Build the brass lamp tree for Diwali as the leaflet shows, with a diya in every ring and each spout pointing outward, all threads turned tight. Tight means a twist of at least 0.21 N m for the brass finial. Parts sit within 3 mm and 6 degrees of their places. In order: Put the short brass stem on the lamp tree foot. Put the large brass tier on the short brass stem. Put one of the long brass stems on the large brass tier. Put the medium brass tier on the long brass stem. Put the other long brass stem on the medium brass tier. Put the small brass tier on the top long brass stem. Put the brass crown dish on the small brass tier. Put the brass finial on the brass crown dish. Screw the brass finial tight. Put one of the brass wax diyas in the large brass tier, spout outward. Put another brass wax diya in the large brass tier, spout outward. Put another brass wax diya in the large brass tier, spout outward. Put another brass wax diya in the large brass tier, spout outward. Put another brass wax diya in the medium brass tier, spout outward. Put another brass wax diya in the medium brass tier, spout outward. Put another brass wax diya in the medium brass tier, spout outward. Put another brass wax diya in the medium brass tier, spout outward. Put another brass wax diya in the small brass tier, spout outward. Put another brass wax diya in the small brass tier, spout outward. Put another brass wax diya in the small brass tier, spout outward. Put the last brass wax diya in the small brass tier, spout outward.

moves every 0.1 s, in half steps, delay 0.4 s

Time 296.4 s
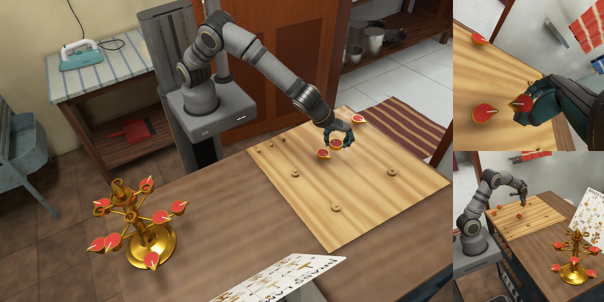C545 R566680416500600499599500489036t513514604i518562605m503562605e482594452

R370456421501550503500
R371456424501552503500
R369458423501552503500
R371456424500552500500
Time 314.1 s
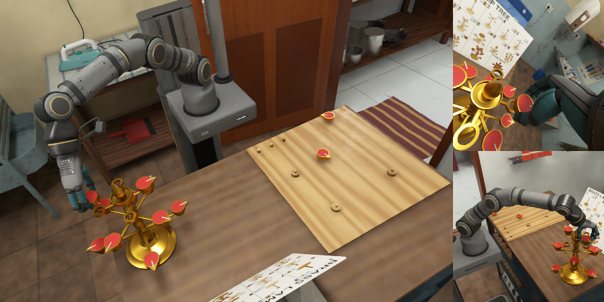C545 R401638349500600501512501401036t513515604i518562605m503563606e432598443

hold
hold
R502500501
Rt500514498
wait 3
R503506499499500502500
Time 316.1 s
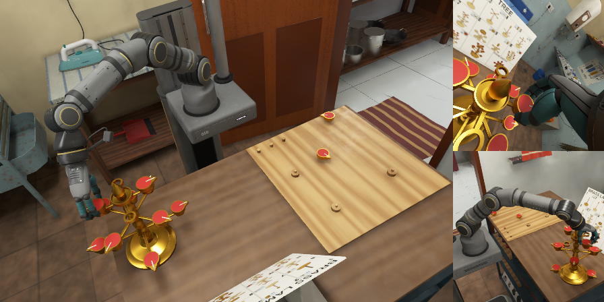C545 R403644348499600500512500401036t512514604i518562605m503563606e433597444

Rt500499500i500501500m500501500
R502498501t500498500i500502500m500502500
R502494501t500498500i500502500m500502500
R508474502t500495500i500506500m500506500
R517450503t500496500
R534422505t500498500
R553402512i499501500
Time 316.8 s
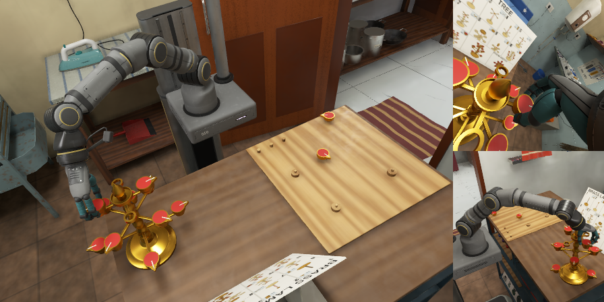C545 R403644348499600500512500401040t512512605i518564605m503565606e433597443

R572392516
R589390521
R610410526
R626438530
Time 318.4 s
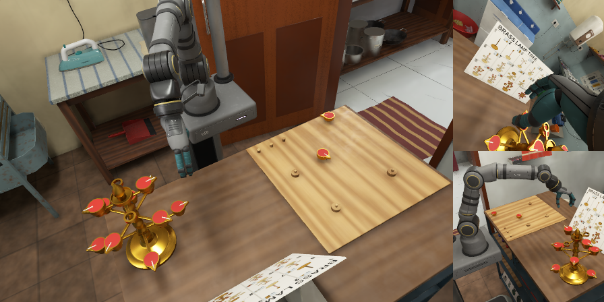C545 R463630362499600499514499401049t512508605i517570605m503570606e454580466

R635568533
R635568533500496500500
R635568533
R634568535
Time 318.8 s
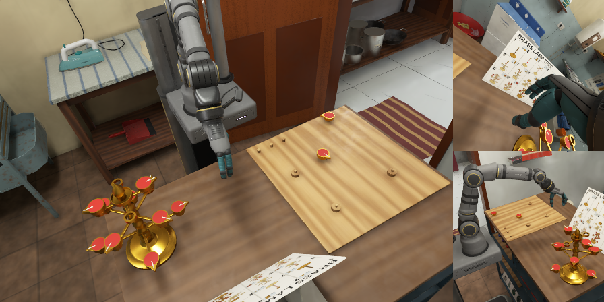C545 R484640367499600500515500401049t512508605i517570605m503570606e458579468

R635566533501498498500
R634568535501498498500
R634568535
R634568535498496499500
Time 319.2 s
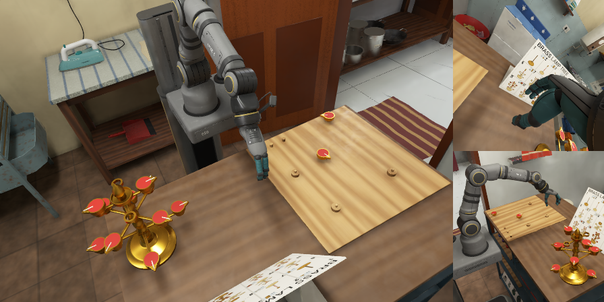C545 R505651373499600500517500401049t512508605i517570605m503570606e464581466

R635568533
R633568534498496499500
R633566537
R632566543
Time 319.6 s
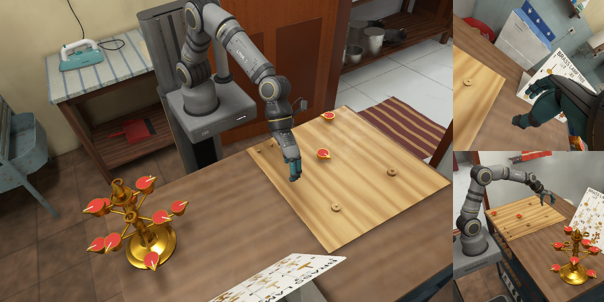C545 R526661378499600500518501402049t512508605i517570605m503570606e473585462

R629566553501498498500
R623564563
R613560581501496498500
R602556595
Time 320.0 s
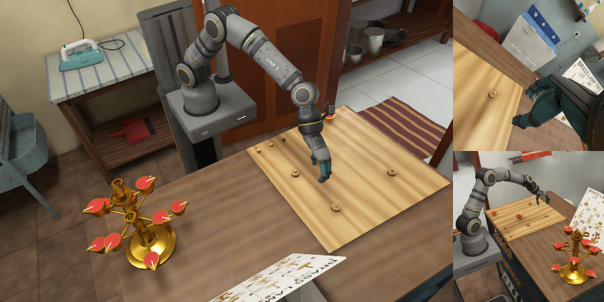C545 R547671383499600500519500402049t512508605i517570605m503570606e486592459

R585548613
R569542625
R551532637
R532526645
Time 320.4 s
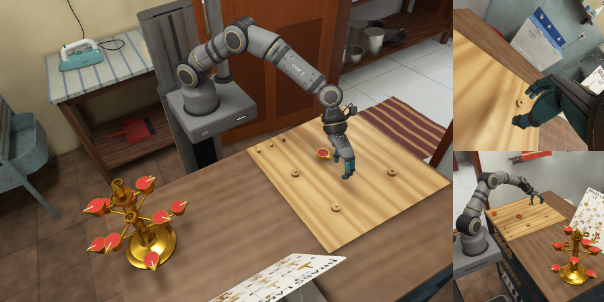C545 R566681393499600501520501402049t512508605i517570605m503570606e498602460

R516516650
R501510652e496470571
R491506654
R486502653
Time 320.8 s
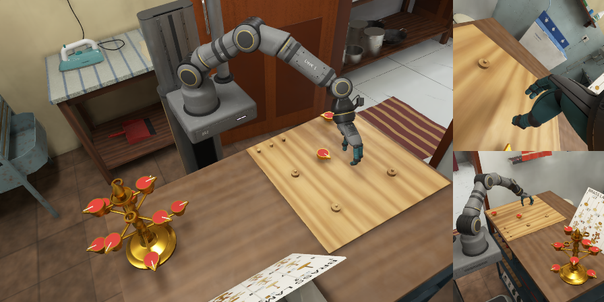C545 R577688412500600500521500402049t512508605i517570605m503570606e505606467

R482500653
R480500652
R481502650
R482504644
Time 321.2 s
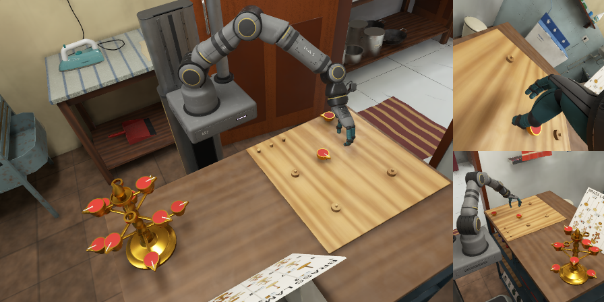C545 R578690433500600500521500402049t512508605i517570605m503570606e505602479

R484514620
R487524592
R492524555500500500500
hold
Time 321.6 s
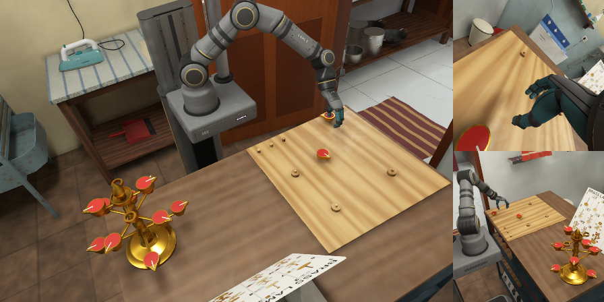C545 R575690460500600500521500402049t512508605i517570605m503570606e503598490

R497506510
hold
hold
hold
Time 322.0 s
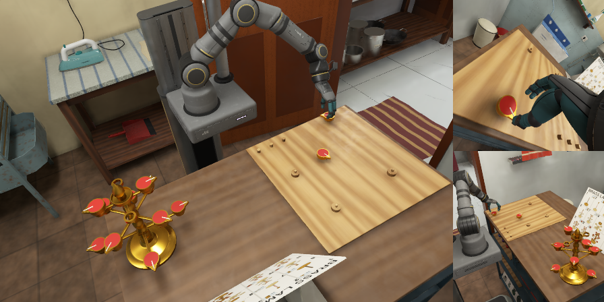C545 R574693474500600500521500402049t512508605i517570605m503570606e502599496

hold
hold
hold
R498498496
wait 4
R514514503
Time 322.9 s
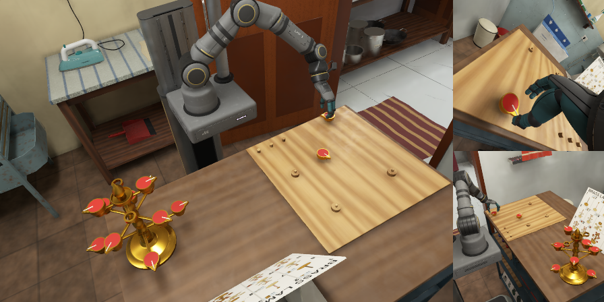C545 R573694475500600500521500402049t512508605i517570605m503570606e502599497

R527528506t500502500i500497500m500497500
R531542506t500504500i500495500m500495500
R525544505i500495500m500494500
R515532502t500504500i500495500m500494500
Rt500504500i500495500m500494500
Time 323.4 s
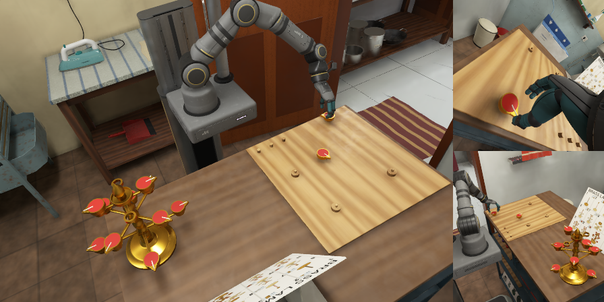C545 R574694475500600500521500402049t512508605i517570605m503570606e503599497

Rt500504500i500495500m500494500
R498502499t501502499i500498499m500498499
Rt501508499i500496499m500498499
Rt501514498i500494499m500496498
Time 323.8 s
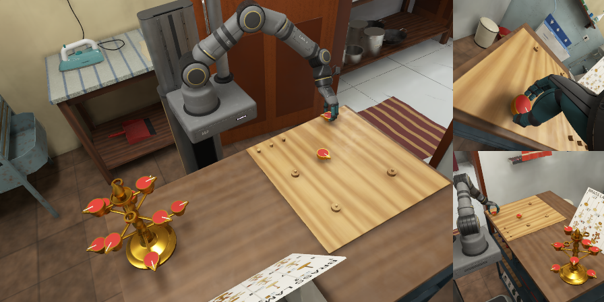C545 R578700476500600500521500402041t512512605i517565605m503565606e507605498

Rt501515498i500492499
Ri500491499m501494499
Rt500510499i500494499m501495499
hold
Rt500512498i500493499
R499498497t500511498i500494499
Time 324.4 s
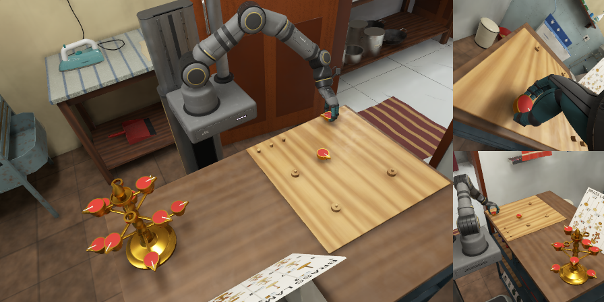C545 R578701476500600500521500402036t513514605i518562605m503562605e508606498

R499494497
R499486497i499494499
R499476495
R493456480500502500500
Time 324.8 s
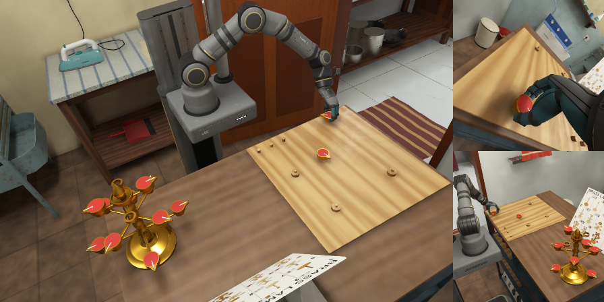C545 R578701476500600500521500402036t513513605i518562605m504562605e508606498

R485440457500506500500
R477424427500510500500
R470416403500514500500
R465410388500516500500
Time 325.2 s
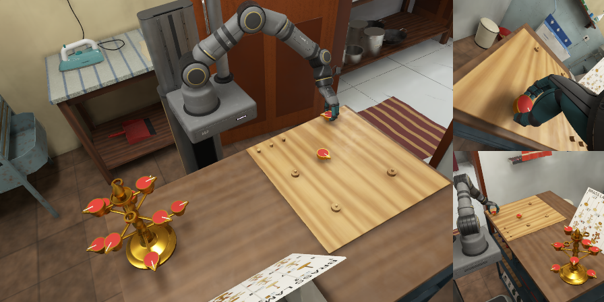C545 R578700476500600500521500402036t512513604i518562605m504562606e507605498

R460408380500516500500
R454408379500518500500t501512499i500493499
R448410381500518500500t501513498i500492499
R440412383500520500500t501512499i500493499
